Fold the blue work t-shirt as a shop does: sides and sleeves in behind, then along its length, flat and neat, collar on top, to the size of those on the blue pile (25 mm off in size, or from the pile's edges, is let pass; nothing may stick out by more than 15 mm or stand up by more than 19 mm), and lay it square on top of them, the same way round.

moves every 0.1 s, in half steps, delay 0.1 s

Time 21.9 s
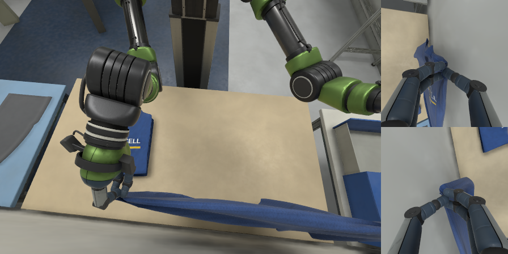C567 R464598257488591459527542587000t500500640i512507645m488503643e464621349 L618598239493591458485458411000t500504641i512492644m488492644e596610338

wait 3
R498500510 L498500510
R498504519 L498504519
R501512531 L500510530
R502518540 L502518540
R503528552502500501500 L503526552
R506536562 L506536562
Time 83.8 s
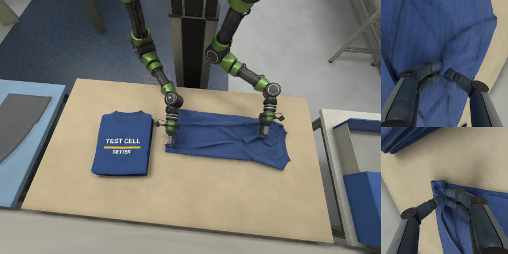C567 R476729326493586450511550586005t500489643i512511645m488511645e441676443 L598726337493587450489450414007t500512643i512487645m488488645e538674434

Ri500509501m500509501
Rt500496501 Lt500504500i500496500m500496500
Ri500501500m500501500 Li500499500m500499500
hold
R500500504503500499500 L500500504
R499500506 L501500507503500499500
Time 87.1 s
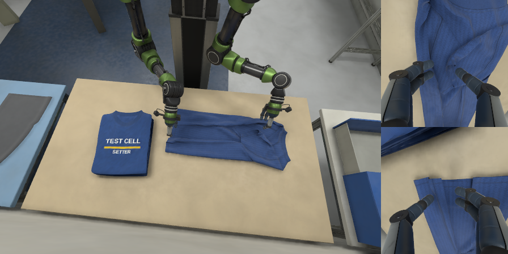C567 R478716340498598483519518597043t500469646i512529647m488529647e442676442 L601715351497598479484479403043t500531645i512470647m488471647e539674433

R497494497501530494500 L493498497
R498494495501538494500 L491498496501504498500
R499494493499542493500 L489498495501504498500
R498492490499546493500 L485496494503506499500
R499492488497546492500 L485496494503506499500
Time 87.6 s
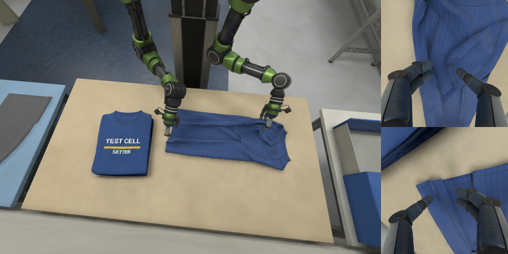C567 R478715339498599483541516590044t500469646i512530647m488530647e444677437 L599715349497598480482480404044t500531645i512470647m488470647e539674433

R497492488497548492500 L484496493503508499500
R498492486497548492500 L482496492503508499500
R497492483495548491500 L480496491502508501500
R496492481494546493500 L476494489502510501500
R494492480492546492500 L476494489503510499500
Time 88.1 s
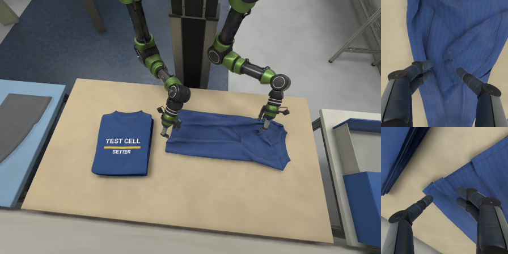C567 R478714336498598482569515571044t500469646i512530647m488530647e448677431 L596714348496598482477482405044t500531645i512470647m488470647e541674434

R494492478492546492500 L474494489503510499500
R493494477491548491500 L473496488503512499500
R494494473491548491500 L471496487503512499500
R492494473489546491500 L469496486503514499500
R492494468490546489500 L467494485505514498500
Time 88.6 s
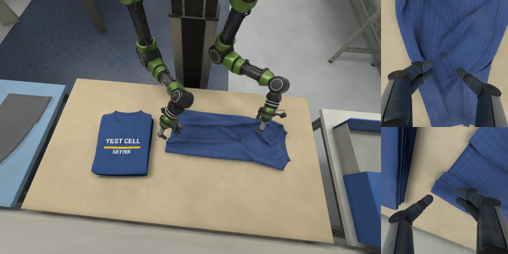C567 R476713331497597477588514545044t500469646i512530647m488530647e451676424 L591713345496599485469484406044t500531645i512470647m488470647e543675434

R492494468488546488500 L464494486505516498500
R491494465486546487500 L463494486505516498500
R491494465485546489500 L462494487504516500500
R490496463484546486500 L461494489504516500500
R491496461484546486500 L458494490505518498500
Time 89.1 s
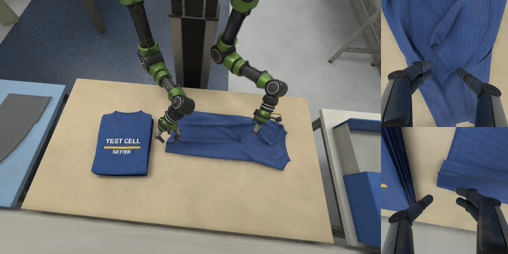C567 R475712324496595469599509514044t500469646i512530647m488530647e455675418 L584713342496599489459488410044t500531645i512470647m488470647e546675434

R490496458482544486500 L456496491505518498500
R489496460482544486500 L455496493505520498500
R490496458483544484500 L454496495505520498500
R489498460482544481500 L452496499505522498500
R490496458482544481500 L449496501504522500500
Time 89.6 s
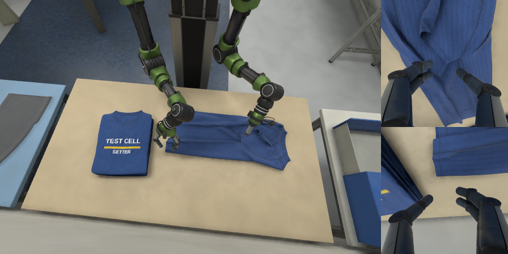C567 R473711315495591460599499483044t500469646i512530647m488530647e457673411 L575712340496600493448492415044t500531645i512470647m488470647e548675435

R489498460482542481500 L447498505503522499500
R490498458482542481500 L446498509502524501500
R489500460483542479500 L445500511501524503500
R489498460482542477500 L445498511501524503500
R490500463482542477500 L442500512501524503500
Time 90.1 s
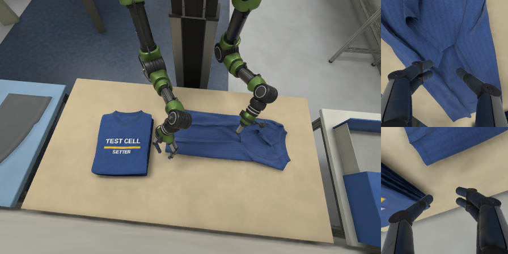C567 R471711307493587451588482457044t500469646i512530647m488530647e458672405 L565712341495600496435494424044t500531645i512470647m488470647e550675437

R490500463485540476500 L442500513499526502500
R491500465485540476500 L441500515499526502500
R492500468485540474500 L442500518499526502500
R492500473487540475500 L442500518501524503500
R493500475489536475500 L444500517501524503500
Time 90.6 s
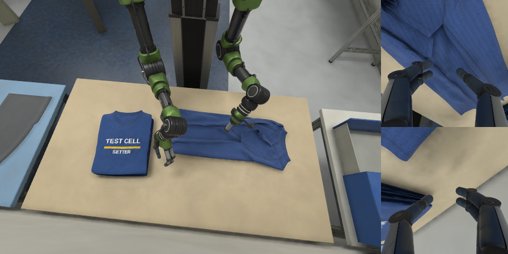C567 R469711299492582443569463437044t500469646i512530647m488530647e458670400 L554712344494600497423493437044t500531645i512470647m488470647e551674440

R497500483493526482500 L459498513499518502500
L477498507499510502500
R499500497498506495500
R499498502
hold
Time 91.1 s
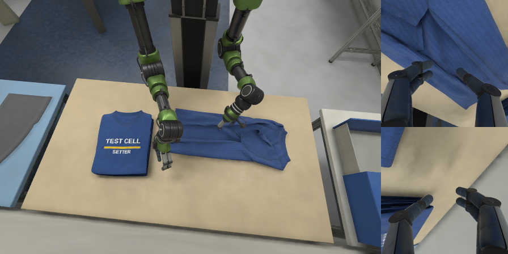C567 R469712296492580441555455430044t500469646i512530647m488530647e457669398 L548712346492600497417492444044t500531645i512470647m488470647e552674441

hold
R499500497498510490500 L482500507500508500500
R498500490495522482500 L461502513499516502500
R497500488493532475500 L446502518501522503500
R496502489495536472500 L443502521501524503500
